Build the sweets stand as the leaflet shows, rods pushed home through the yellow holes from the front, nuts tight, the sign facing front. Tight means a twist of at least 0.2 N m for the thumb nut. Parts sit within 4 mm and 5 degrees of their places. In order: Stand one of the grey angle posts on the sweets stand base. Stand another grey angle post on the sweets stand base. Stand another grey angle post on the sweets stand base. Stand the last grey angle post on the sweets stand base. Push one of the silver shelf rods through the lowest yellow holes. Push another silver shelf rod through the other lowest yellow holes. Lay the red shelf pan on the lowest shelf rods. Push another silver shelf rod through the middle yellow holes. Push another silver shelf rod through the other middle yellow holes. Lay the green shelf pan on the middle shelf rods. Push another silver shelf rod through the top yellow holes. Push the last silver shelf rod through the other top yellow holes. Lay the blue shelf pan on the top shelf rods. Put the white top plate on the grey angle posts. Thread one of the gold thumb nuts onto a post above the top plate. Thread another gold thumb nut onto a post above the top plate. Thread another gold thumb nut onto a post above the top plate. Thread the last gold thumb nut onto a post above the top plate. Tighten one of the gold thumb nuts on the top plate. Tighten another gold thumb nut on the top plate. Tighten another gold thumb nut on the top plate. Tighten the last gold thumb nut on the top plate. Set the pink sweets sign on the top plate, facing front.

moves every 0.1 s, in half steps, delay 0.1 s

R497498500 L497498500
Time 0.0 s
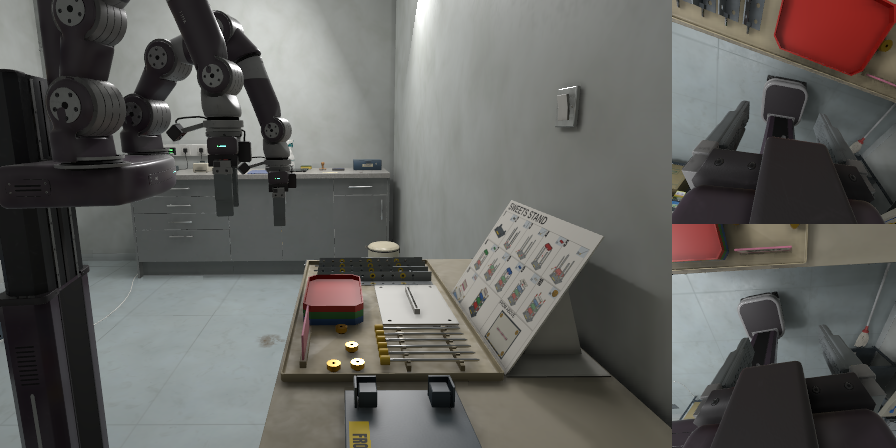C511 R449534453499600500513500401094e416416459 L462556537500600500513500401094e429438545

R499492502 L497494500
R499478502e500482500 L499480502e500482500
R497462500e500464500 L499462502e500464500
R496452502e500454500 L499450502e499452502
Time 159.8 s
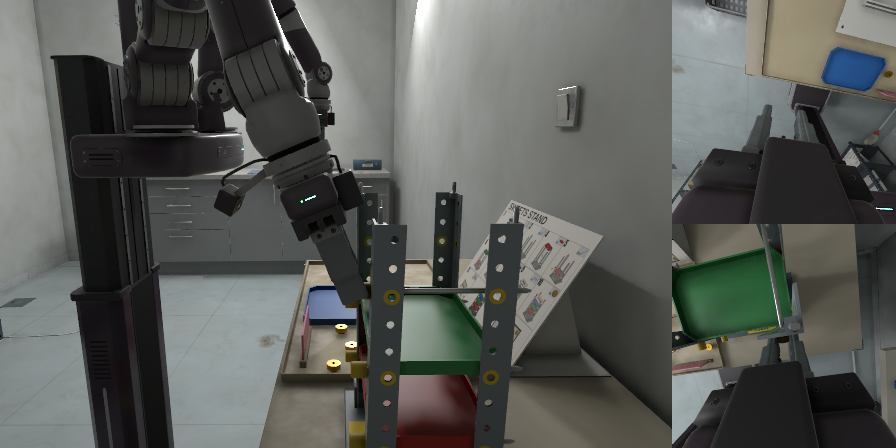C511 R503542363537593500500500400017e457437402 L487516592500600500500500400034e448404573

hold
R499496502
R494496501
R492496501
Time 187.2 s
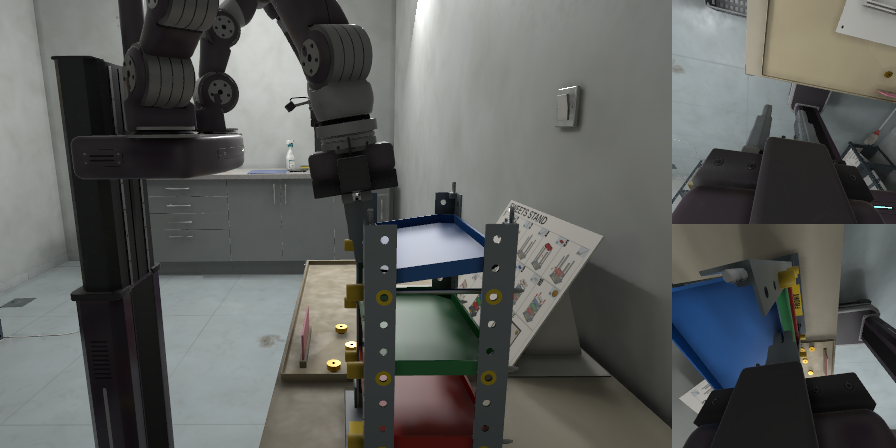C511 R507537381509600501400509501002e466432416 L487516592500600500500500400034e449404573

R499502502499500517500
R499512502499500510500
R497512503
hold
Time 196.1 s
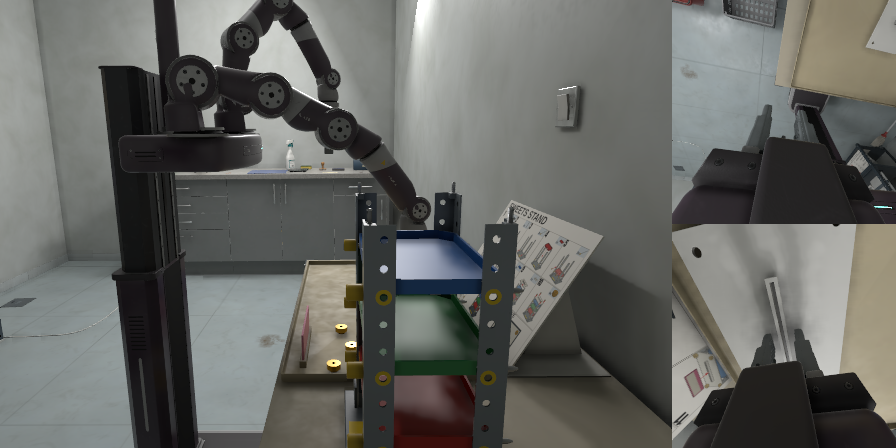C511 R546606520499600500400499500030e498499511 L493516625500600500499500400034e455404606

hold
R497498500500500500470
hold
hold
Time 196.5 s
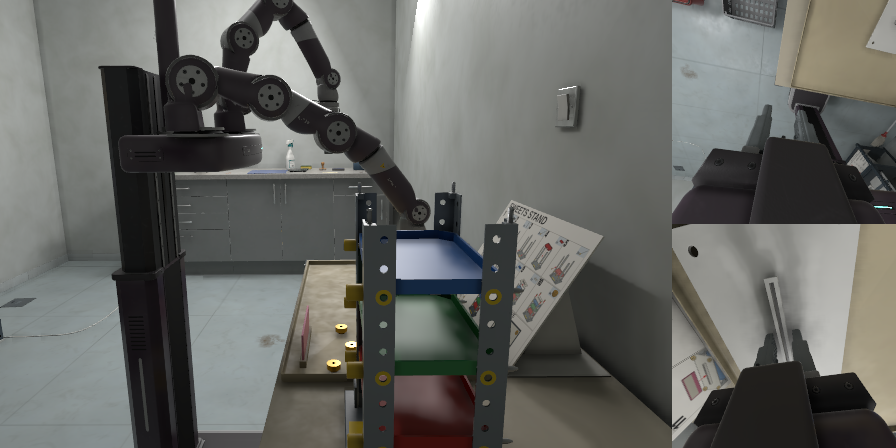C511 R546606520499600500400499500012e498499511 L493516625500600500499500400034e455404606

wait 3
R498494499 L498494499
R498482499e500482500 L498480499e502484501
R498462499e503464500 L497464497e500468500
R498448499e503448500 L496452499e498458499
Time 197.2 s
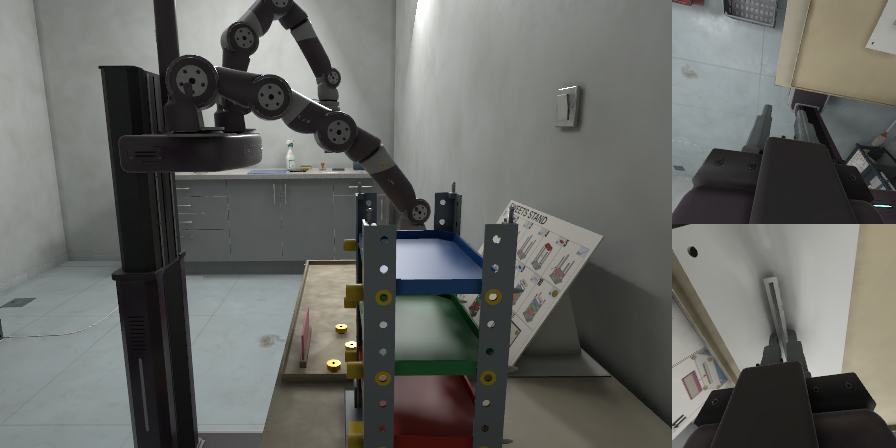C511 R546604520499600500400499500012e499495511 L494513625500600500499500400034e454401606

R497446497e503446500 L496450499e497458497
R497452497e500456500 L497456497e500460500
R498460499e497468500 L498464499e506462502
R498474499e493484499 L498474499e512468505
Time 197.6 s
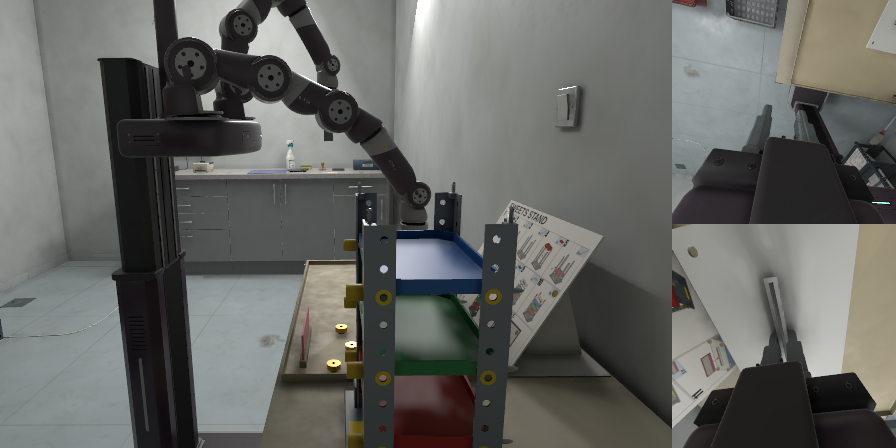C511 R546594520499600500400499500012e499485511 L493504625500600500499500400034e454392606

Re494498498
hold
hold
hold
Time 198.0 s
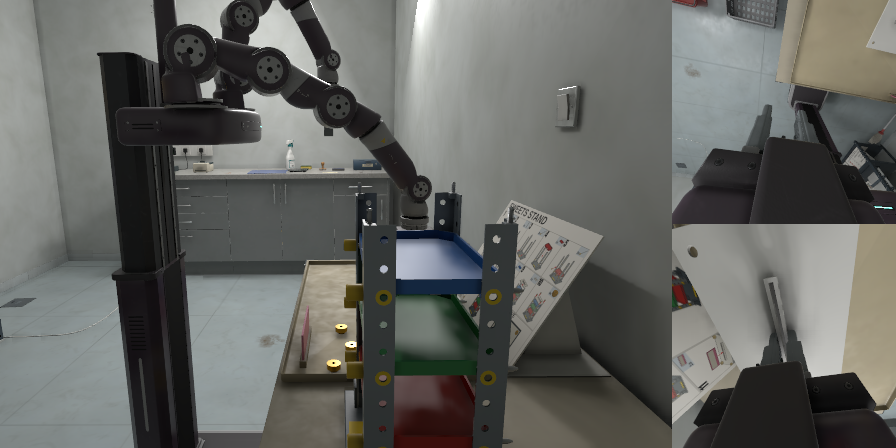C511 R546592520499600500400499500012e498485511 L494502625499600500499500400034e455390606

hold
R497464500
R495426496
R494396482
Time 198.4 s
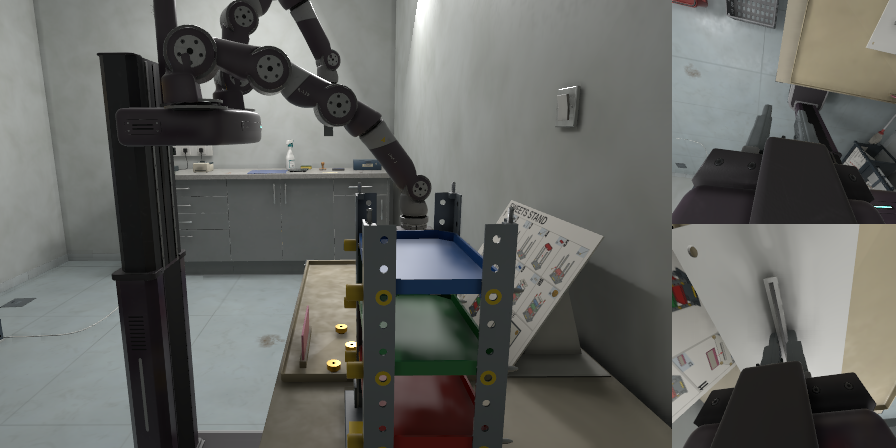C511 R546587520500600500400500500012e500475511 L494501625500600500499500400034e455390606

R485384464
R479380446500502500500
R475382433
R473386426 L497498497
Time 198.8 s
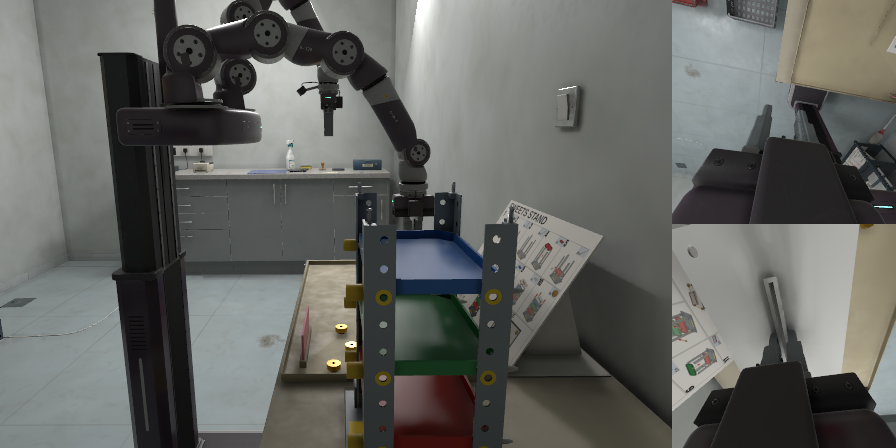C511 R543564512501600500400501500012e501447505 L494502625499600500499500400034e455390606

R473386426
R473388426
R475386427
R475386427
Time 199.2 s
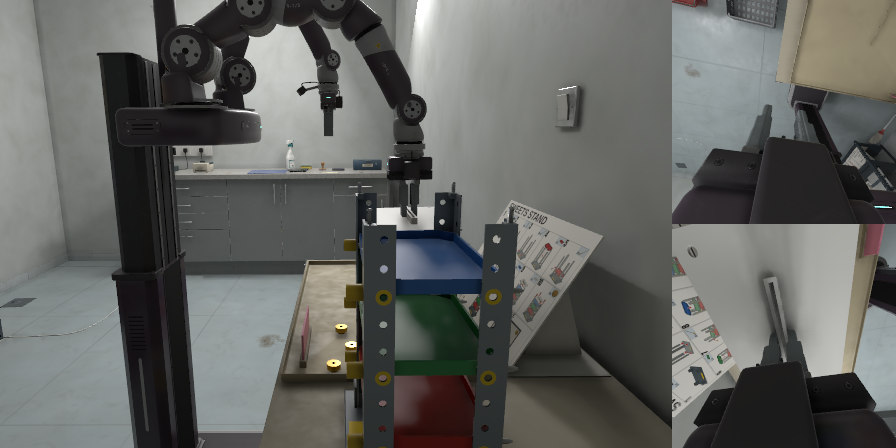C511 R538541497501600500400501500012e494425496 L494502625499600500499500400034e455390606

R473386426
R473388426
R475388424
R474396416
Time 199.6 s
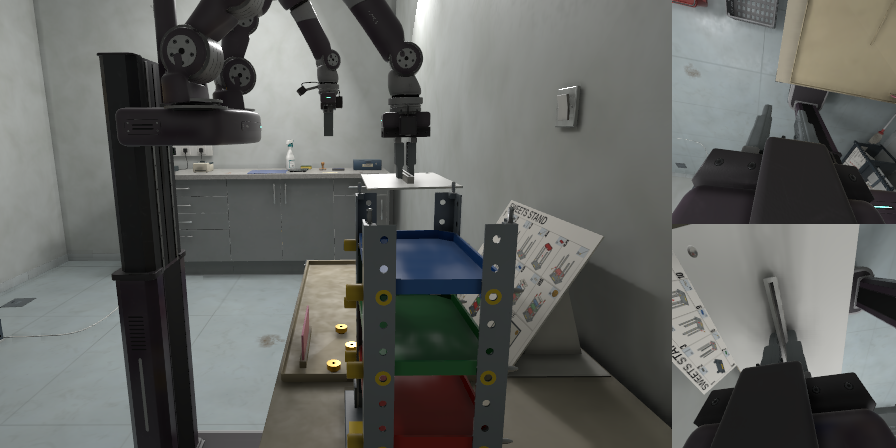C511 R533518482501600501400501500012e483408487 L493502625499600500499500400034e455390606

R472410406
R472438390
R471466382
R475484396
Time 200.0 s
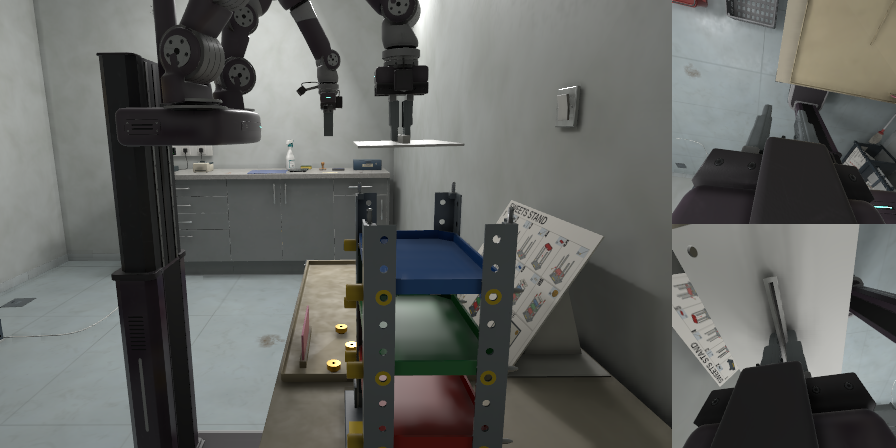C511 R528502461500600501400500500012e475402477 L493502625500600500499500400034e455390606

R481494419
R489498454
R494496485
R497494500498500499500
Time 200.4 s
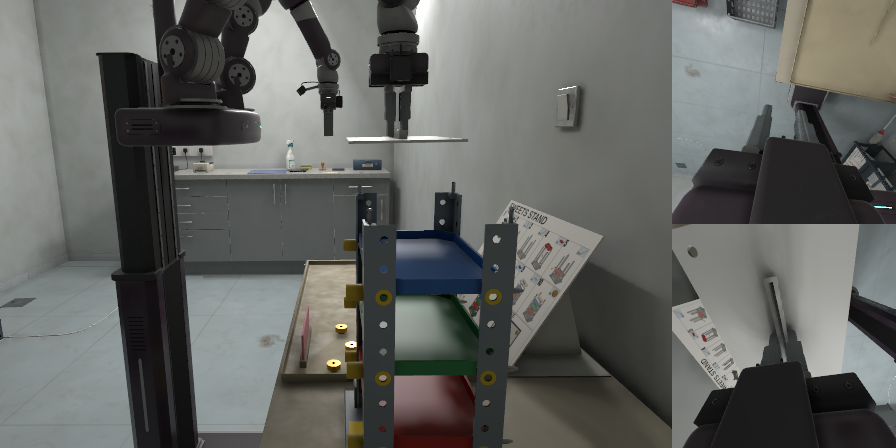C511 R525502447500600501400500500012e474403472 L494501625500600500499500400034e455390606

hold
hold
B500494500
B500483500
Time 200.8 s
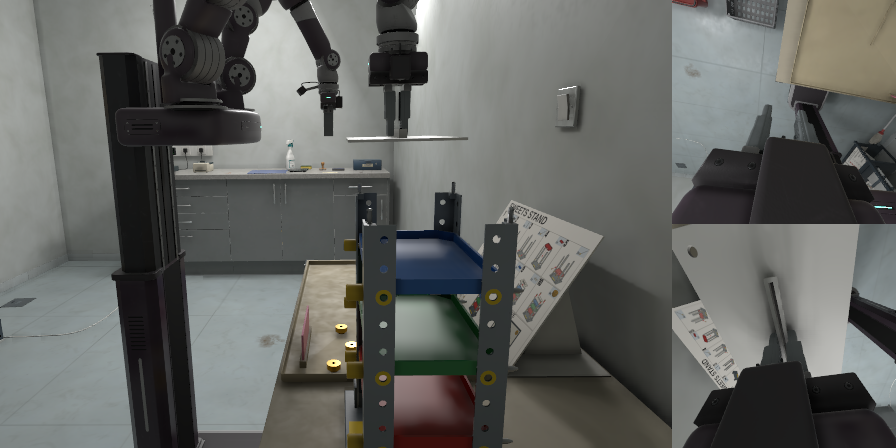C511 R525501447500600500400500500012e474403471 L493502625500600500499500400034e455390605

B500470500
B500458500
B500449500
R496500489 B501442501
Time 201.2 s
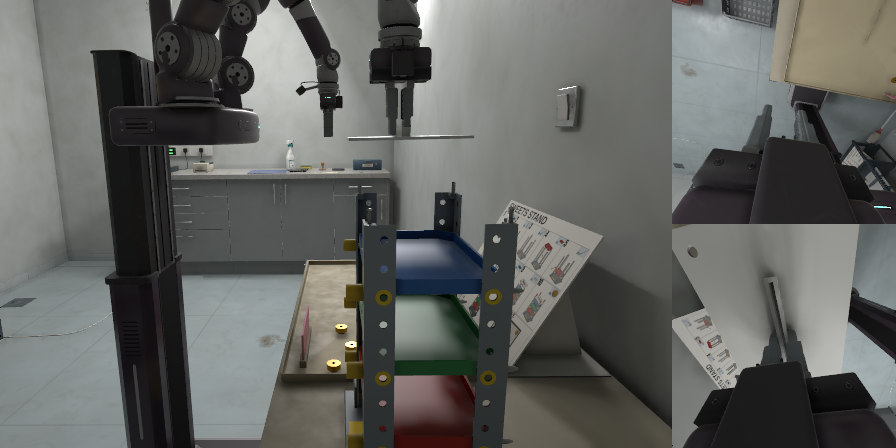C511 R525501434500600500400500500012e474403455 L493502612500600499500499400034e454390589

B501438501
B500437500
B500439500
B500444500
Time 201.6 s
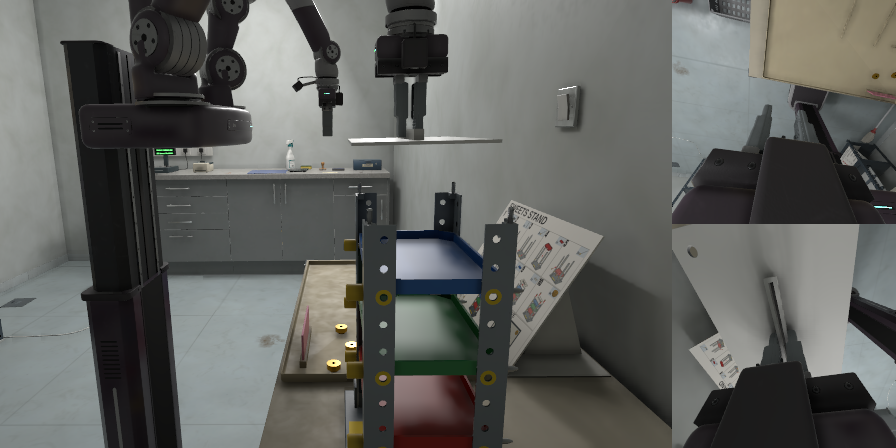C511 R525502407500600500400500500012e474403429 L493501585499600500499500400034e455390563

B500451500
B500461500
B500472500
B500484500
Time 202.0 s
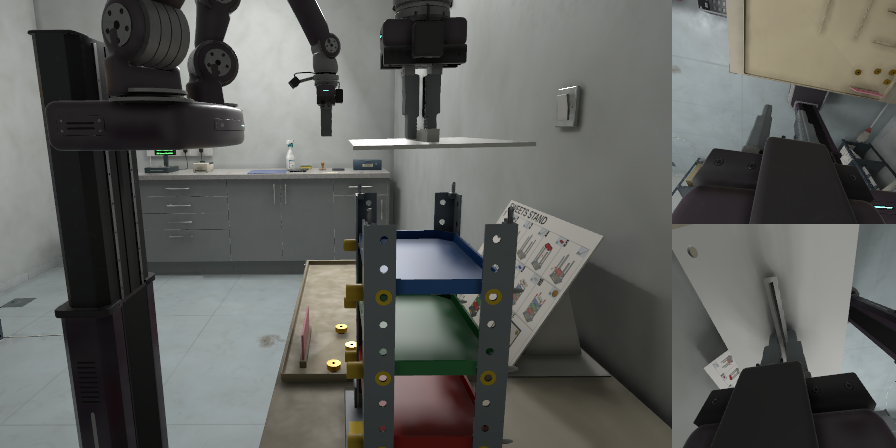C511 R525502387500600501400500500012e474403412 L493501565500600500500500400034e455390546

hold
hold
hold
hold
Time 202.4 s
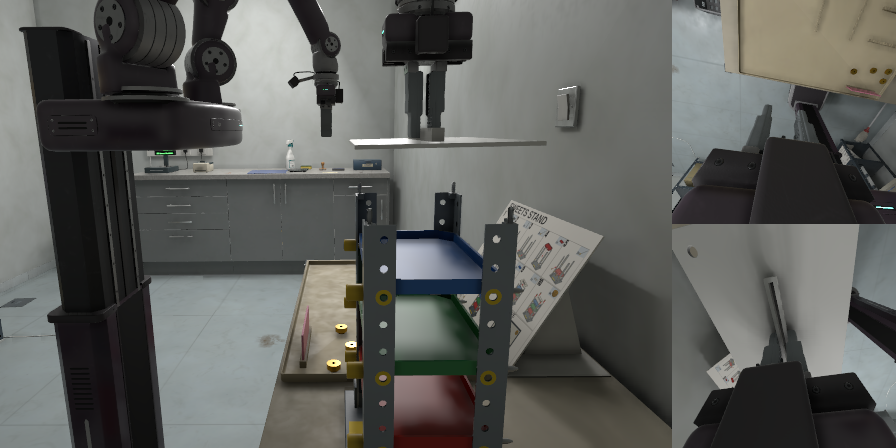C511 R525501386500600500400500500012e474403411 L493502564500600500500500400034e454390545

hold
L504498454497500500466
L512502414493500499500
L516504383487500500500
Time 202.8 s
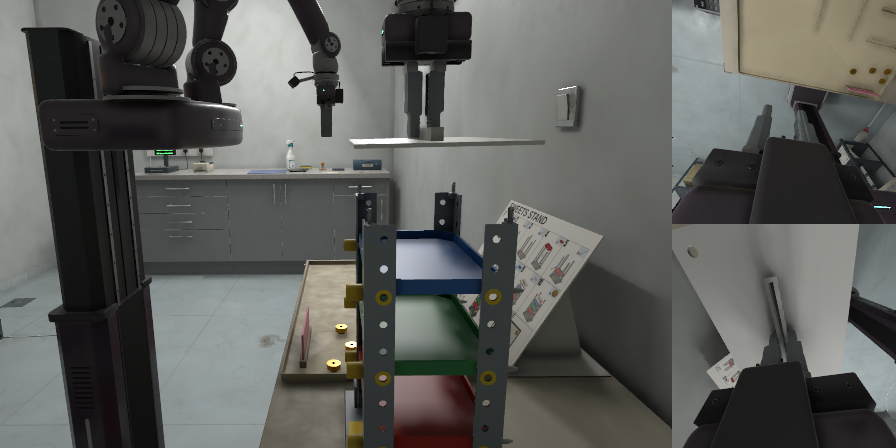C511 R525501386500600500400500500012e474403411 L494502558499600499500499400013e455389541

R497496503 L519504368486500498500
L520504358483500499500
L519504355483500499500
L519504355483500499500
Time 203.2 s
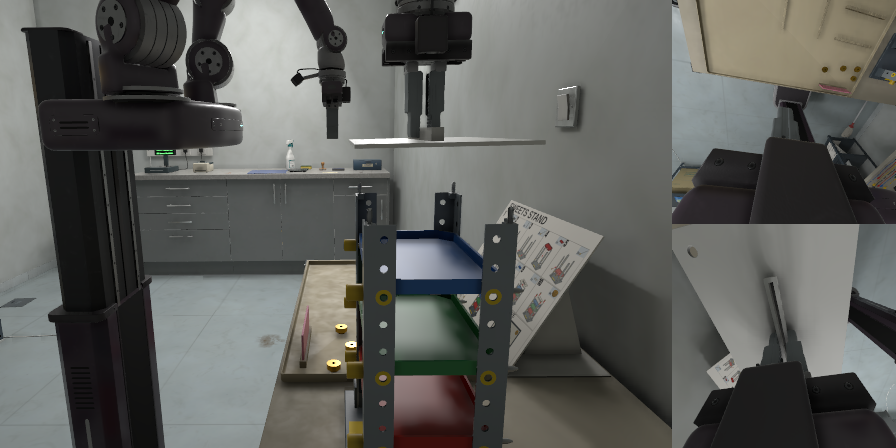C511 R525501386500600500400500500012e474403411 L498503530500599490500490401000e458390531

R497500500 L519504355482500500500
R497512503 L521502356480500499500
R497526503 L521502356481500497500
R497534503 L521504356483500499500
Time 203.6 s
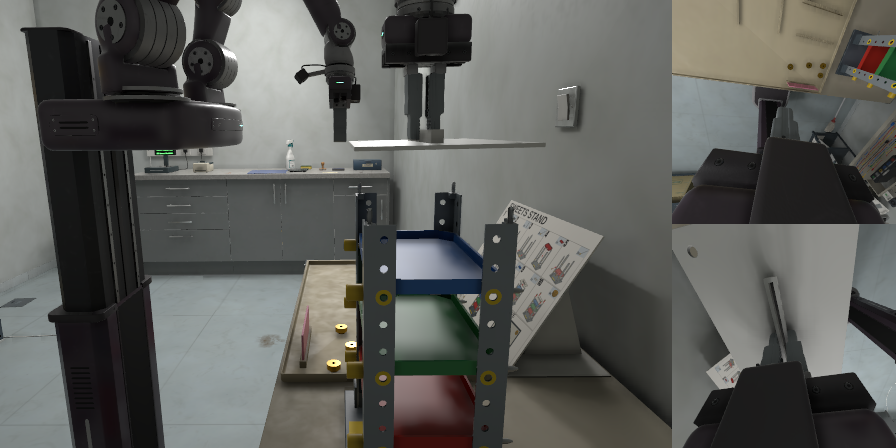C511 R525503386500600500400500500012e475404410 L502504500500598480500480402000e462393520

R496534502 L521502356482500500500
R496520502 L521502356480500499500
L521502359481500497500
R496496505 L517500376484500497500
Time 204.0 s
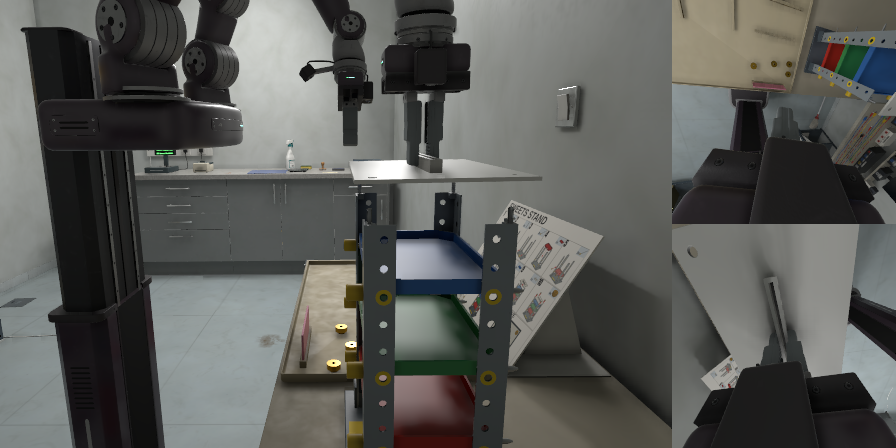C511 R525510386500600500400500500012e476407409 L507505469499595470500470405000e467399507

L513498404486500498500
L505498447
L501498483
hold
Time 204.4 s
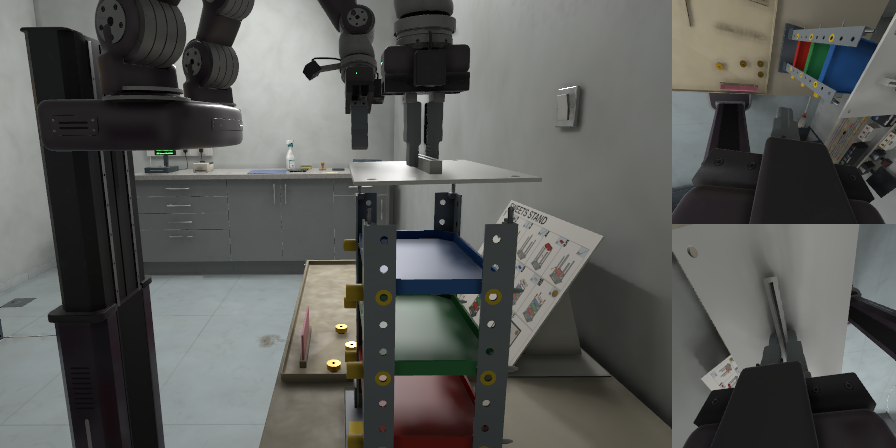C511 R524510386500600501400500500012e476406410 L509506452500593464500464407000e469402501

hold
hold
hold
hold
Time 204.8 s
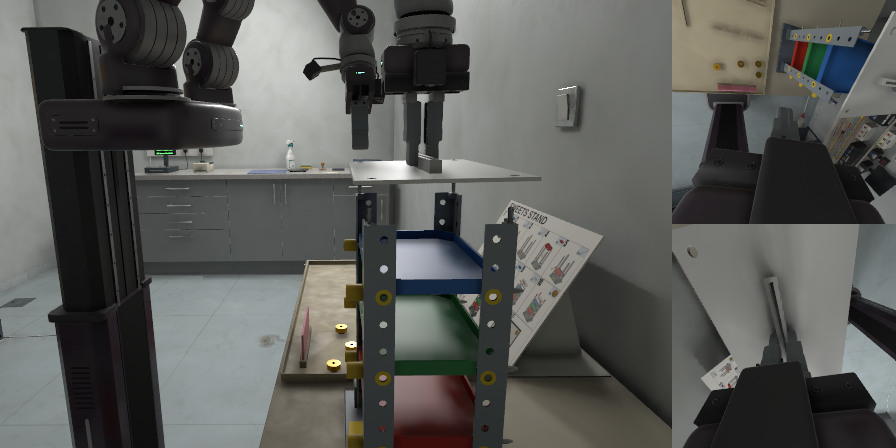C511 R524510386500600500400500500012e476407410 L510505452500593463500463407000e469403501

hold
R496496505
R496494507 L496498505
hold
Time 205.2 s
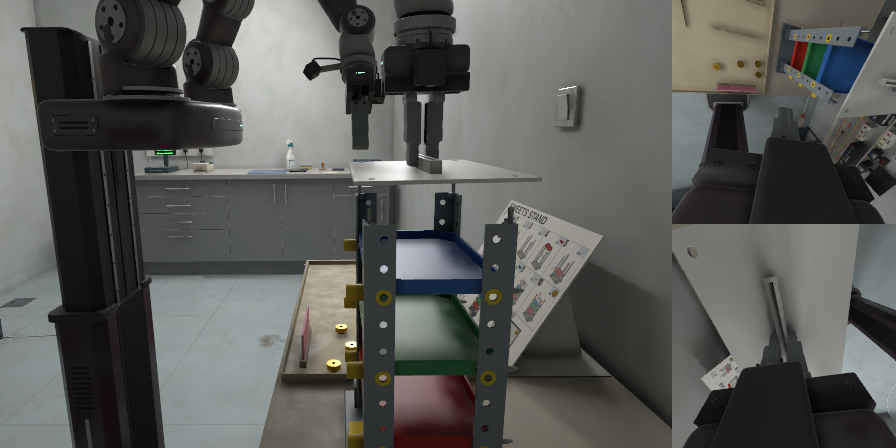C511 R524510386500600500400500500012e476406410 L510505452500593463500463407000e469402501

R497496503
L497498503
hold
R496504502
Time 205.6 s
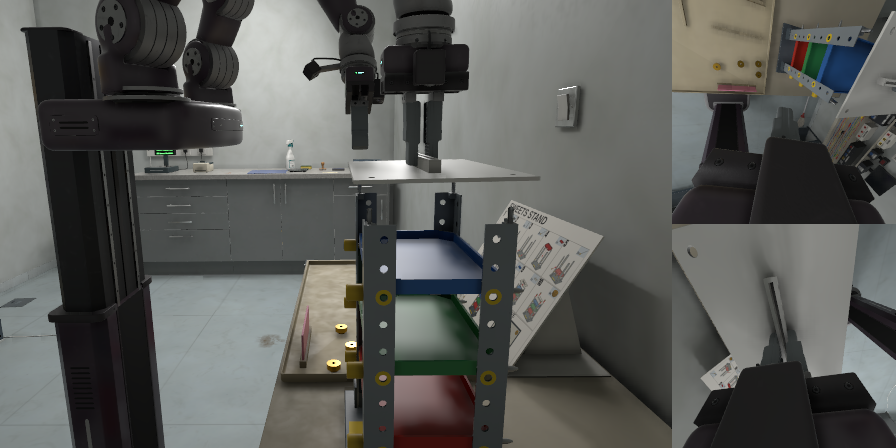C511 R524510386500600500400500500012e476406410 L509505452500593463500463407000e469402501

R496520505500500503500
R496526505
R497520503
R499510502
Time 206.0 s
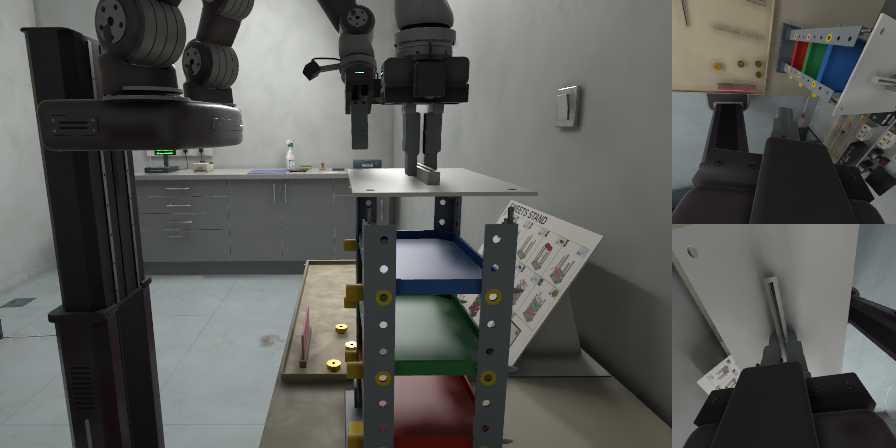C511 R524514387499600501400499500012e479409409 L510505452500593463500463407000e469402501

hold
hold
hold
R496498502
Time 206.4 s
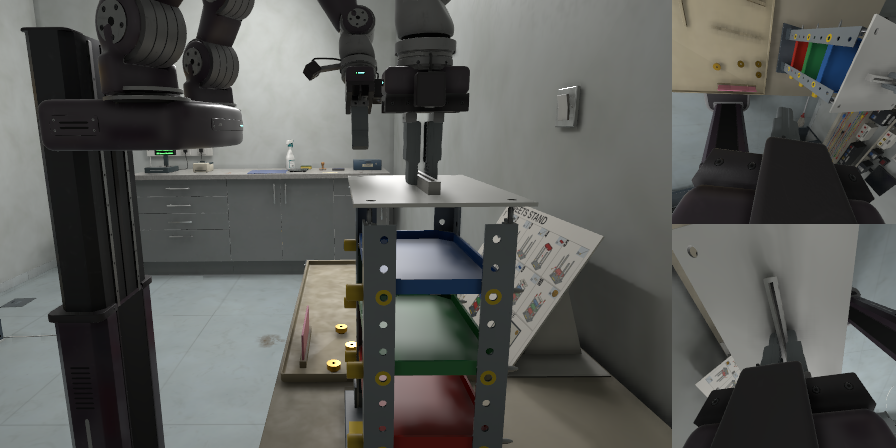C511 R524515387499600501400499500012e479410409 L509505452500593463500463407000e469402501

R497502503
R497506503
R497508503
R497506503
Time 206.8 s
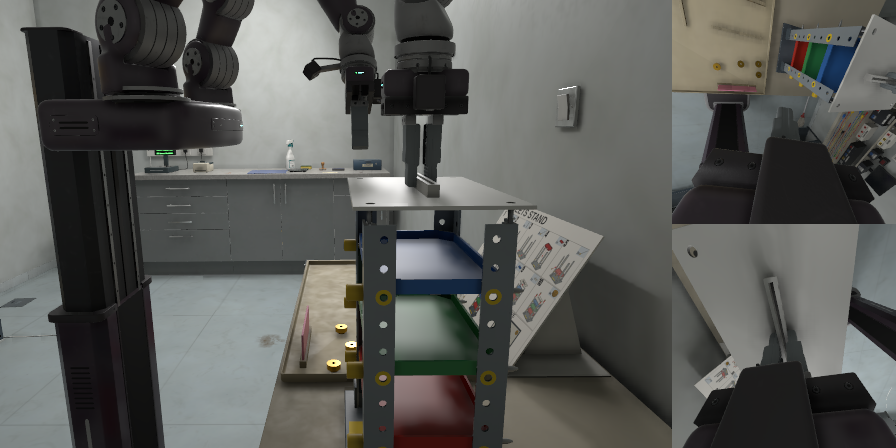C511 R524517387499600501400499500012e479411409 L510505452500593463500463407000e469402501

R497506503
R497506503
R496506502
R496506502
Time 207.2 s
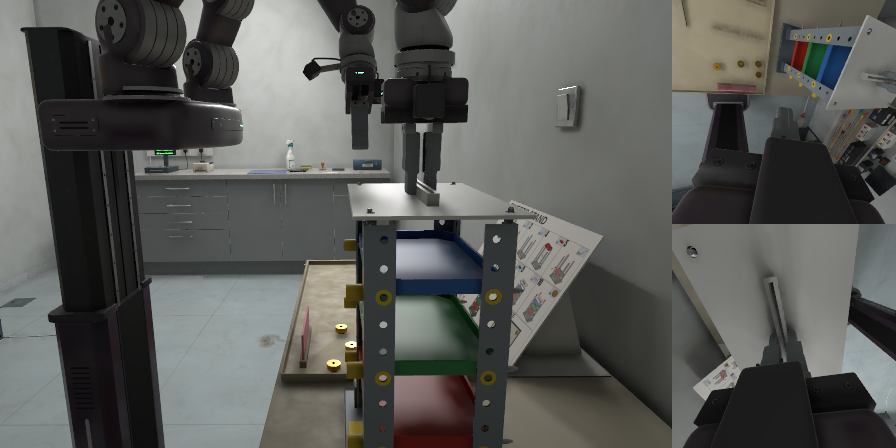C511 R524519387499600501400499500012e480412408 L509505452500593463500463407000e469402501

R497508503
R497506503
hold
R497496503500500500500
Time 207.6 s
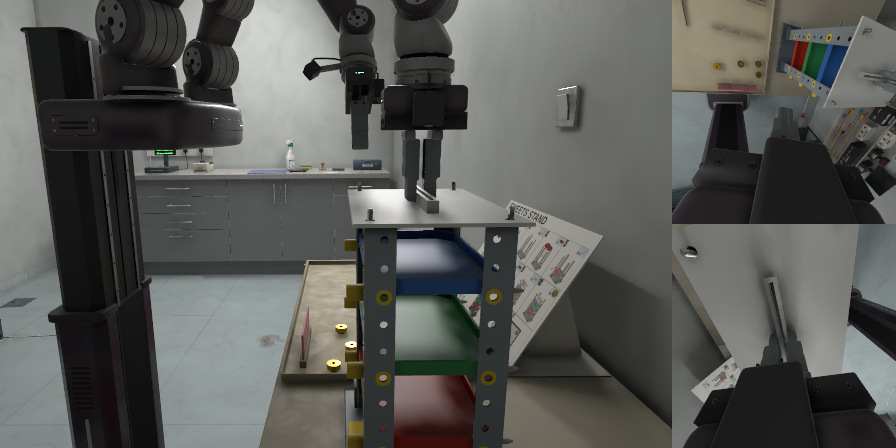C511 R524520387499600500400499500012e481413408 L509505452500593463500463407000e469402501

hold
hold
hold
hold
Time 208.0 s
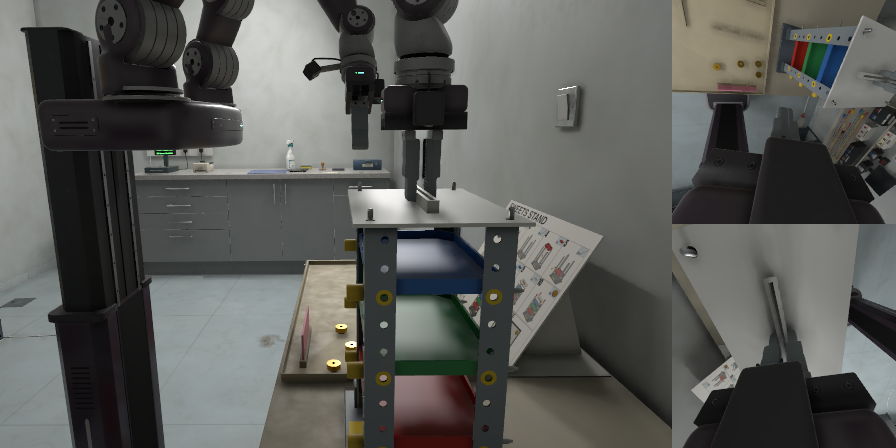C511 R524520387499600500400499500012e481412408 L510505452500593463500463407000e469402501

hold
R496496502500500500518 L495498527502484504539
R496498502 L496500554504466511500
R497498503 L495500584509446518500
L494502607511432522500
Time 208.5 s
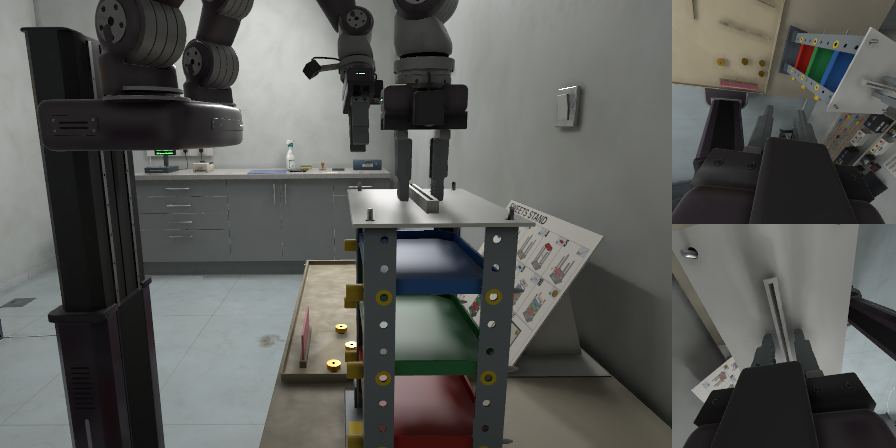C511 R524520386499600500400499500030e481413408 L509506459501594465517465408039e468400505

L493502624511420525500
R497494503 L494502633512414526500
R497474503 L492502631512414526500
R498452506500498500509 L491502623512418523500
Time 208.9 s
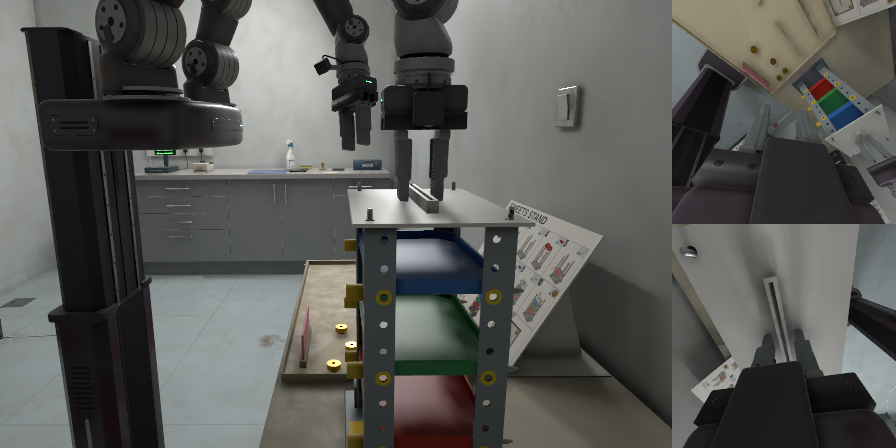C511 R524520387499600500400499500030e480411408 L509506485502596473570479432039e467396516

R493440528500492500500 L492502603512430517500
R488442555500484500500 L495500584511444512500
R484462594500474500500 L496500577509450510500
R482484625500464500500 L493502580509446510500
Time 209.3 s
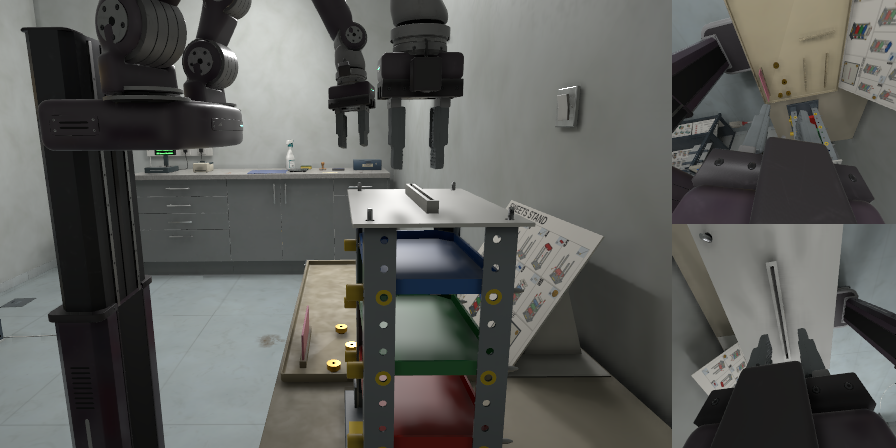C511 R523508394500600500400500492039e475403416 L508506505502598480595493471039e467394524

R479496641502460501500 L493502599512434510500
R479498644502458501500 L494502617512422510500
R478500643502458501500 L493502630512414510500
R476498641502460501500 L492502634514410509500
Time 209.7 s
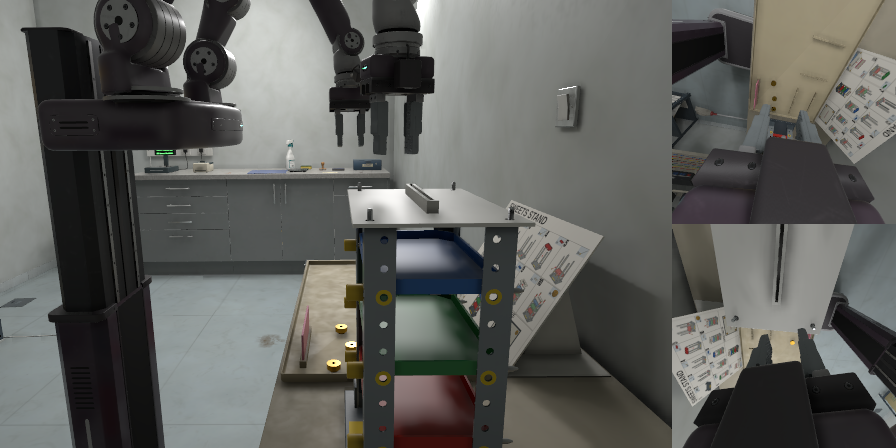C511 R519508423499600499407499464039e472399431 L508507526502599488598501521039e467393533

R477498640503460500500 L493500624515414507500
R477498640504458501500 L492500610513422506500
R476500639504458501500 L494500586512440505500
R476502639503458500500 L496500561510456503500
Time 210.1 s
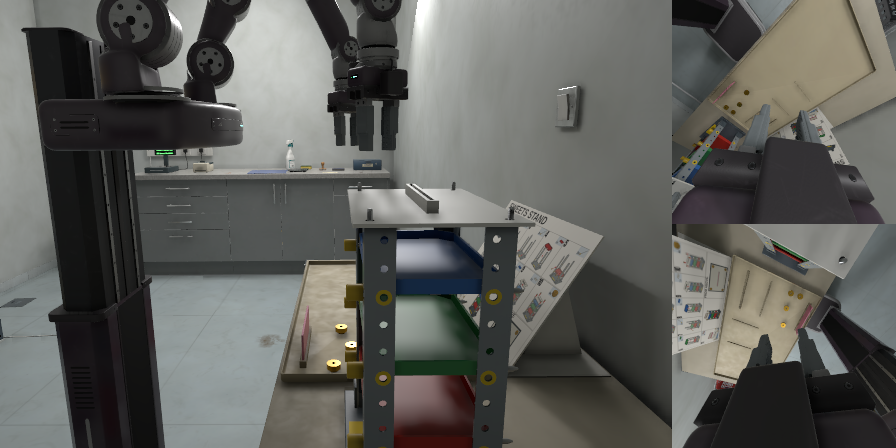C511 R516507452499600499422499438039e470398446 L507507551501600496569502572039e467394542

R477516634503452500500 L496500533507476501500
R476536623504442501500 L497500510504492501500
R473578582503430503500 L497498500
R475616539503424500500
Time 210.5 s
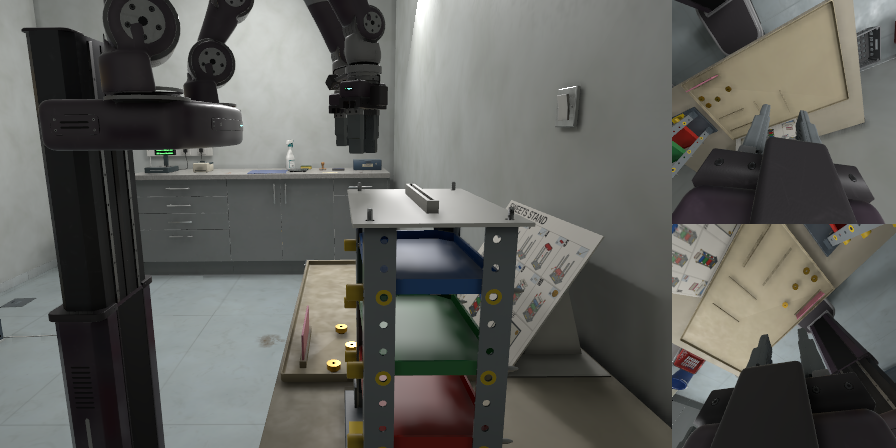C511 R511513479499600499450499413039e472404460 L507508557500600500558500581039e467395544

R477634512503424500500
R478638505504430498500
R477638502504442498500
R477638502501452498500
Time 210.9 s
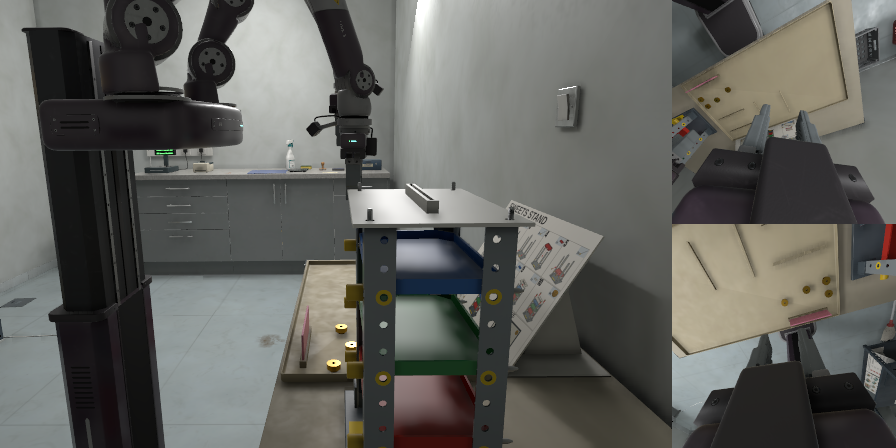C511 R507541482498600500500500400039e482423468 L507508557500600500558500581039e467394544

R477636502501462498500
R476638504501472498500
R477636502503478497500
R479632501503482497500
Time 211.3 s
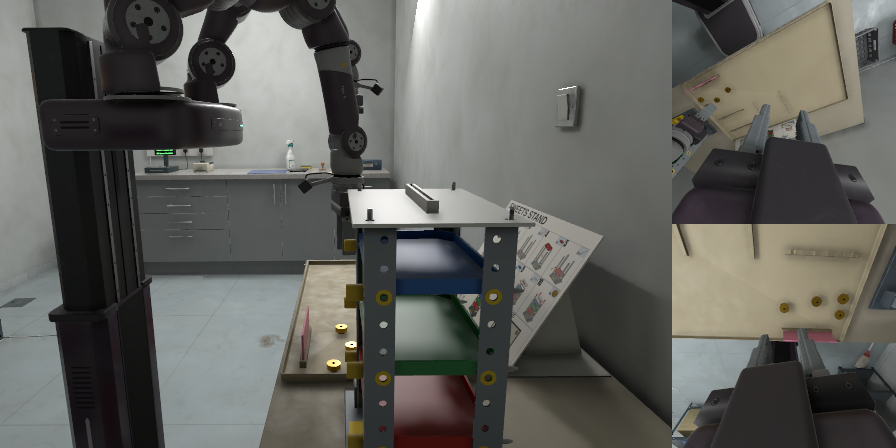C511 R503570483498600499525500403039e487449474 L507508557500600500558500581039e467394544

R482612500503486497500
R484584500501490498500
R490546499
hold
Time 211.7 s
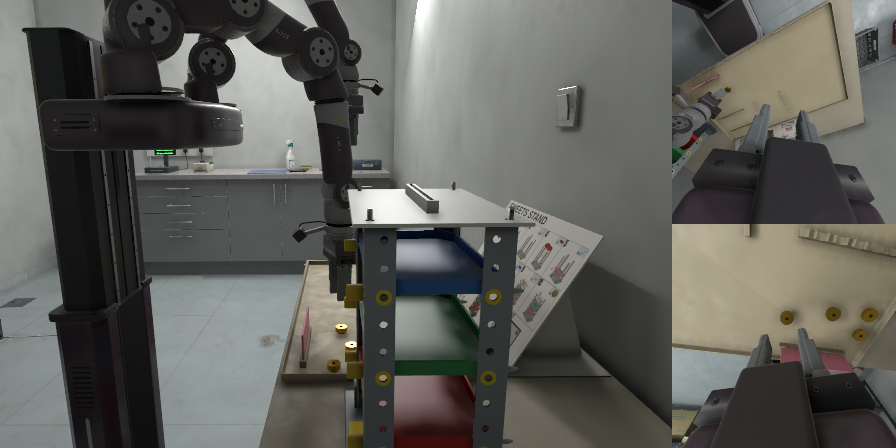C511 R499591484498600500534500406039e486466475 L507508557500600500558500581039e467394544

hold
hold
hold
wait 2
R499500494 L498498493
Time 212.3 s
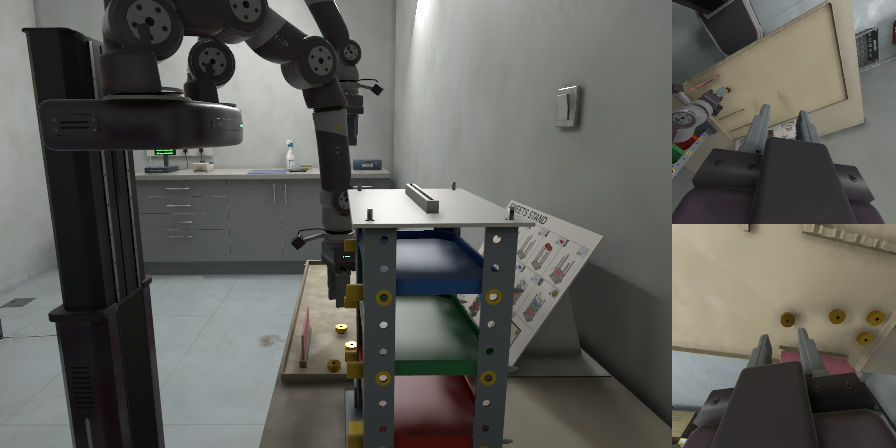C511 R499592484499600500534501406039e486466475 L507508557500600500558500581039e467395544

hold
hold
hold
R501528496
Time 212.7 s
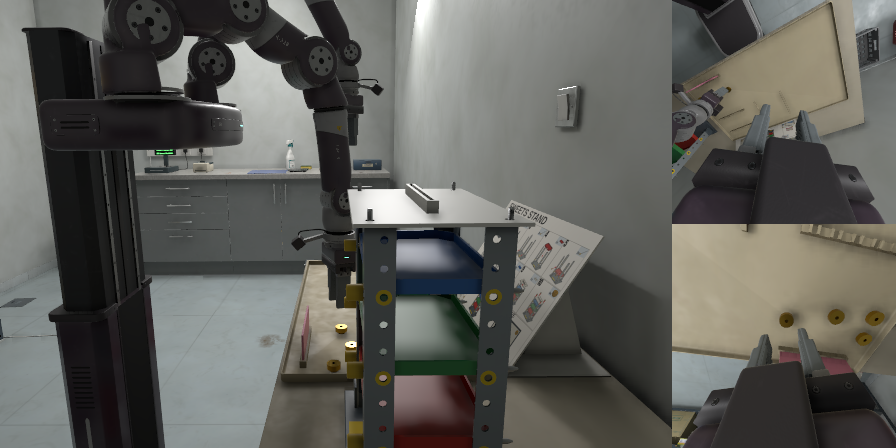C511 R499592483499600500534501406039e486466475 L507508556500600500558500581039e467394543

R502556494
R502562491
R504552495
R501542496
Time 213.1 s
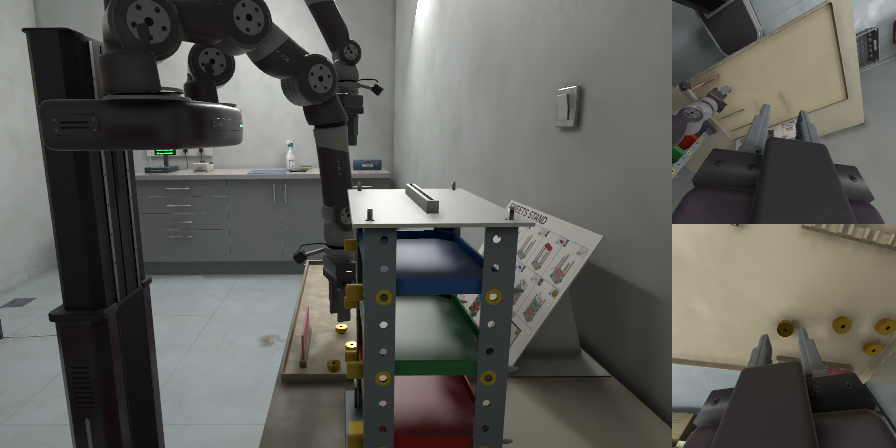C511 R500603482498600500534501406039e486479473 L507508556500600500558500581039e467394543

R498532499
R498518499
hold
R498498499
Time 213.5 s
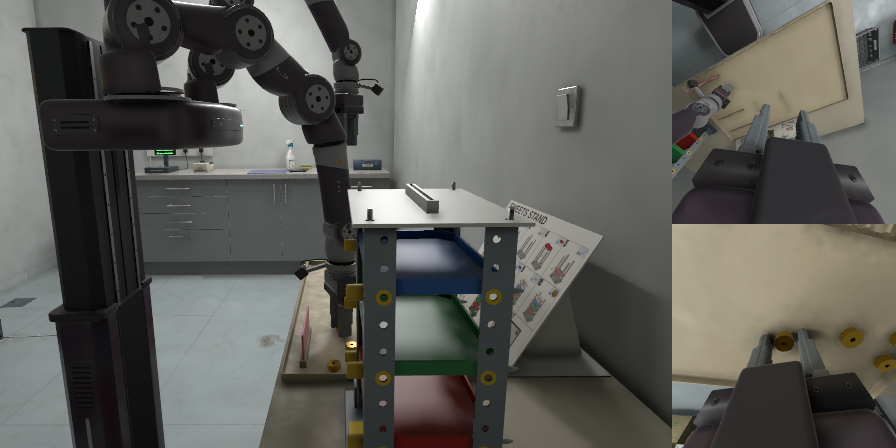C511 R500609482498600500534501406039e485484472 L507508556500600500558500581039e467394543

R497498497501500498461
hold
R498498499
hold
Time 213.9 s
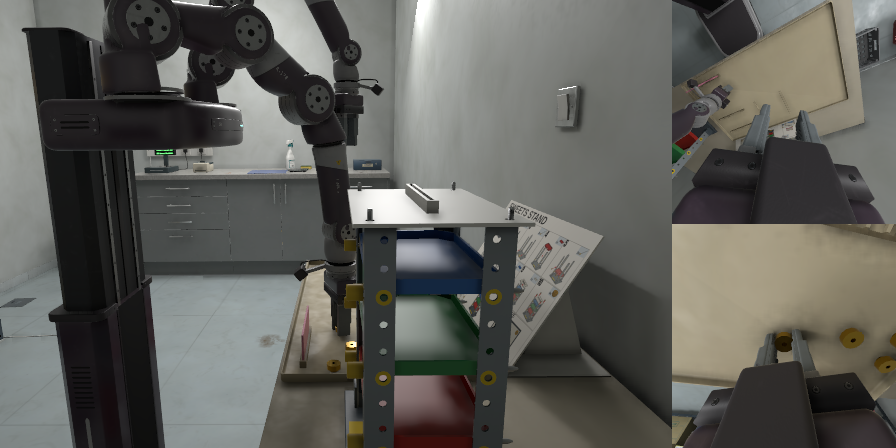C511 R500608482499600501534501406024e485484472 L507508556500600500558500581039e467394543

hold
hold
R498474499
R498444499
R498412499
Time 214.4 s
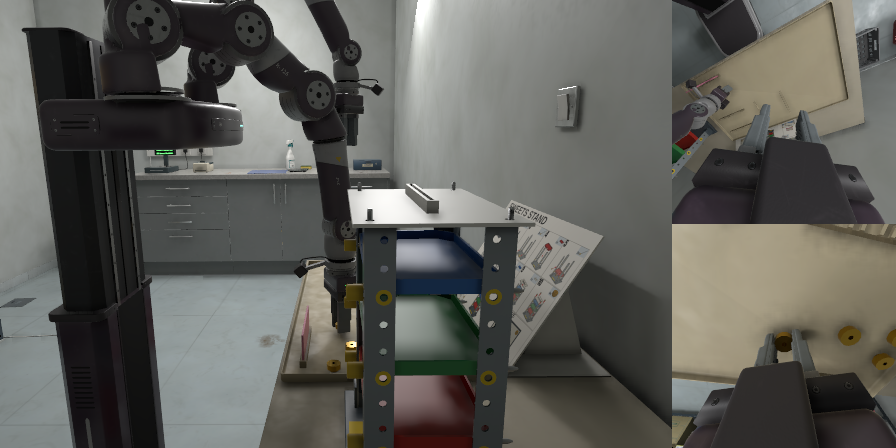C511 R501603482500600501534501406024e486478473 L507508556500600500558500581039e467394543

R500388497499498502500
R505374497499494502500
R512368495499488502500
R519368493499482502500
